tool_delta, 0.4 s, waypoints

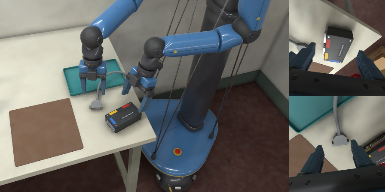R -129 840 773, 0 99 -17, 100 0 2, 62. L 24 826 722, -26 94 -21, 62 0 -78, 94. Camera 915, 6 74 67, 100 -8 0

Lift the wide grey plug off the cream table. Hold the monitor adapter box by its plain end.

R499504505499499497500 L503495502501499500500
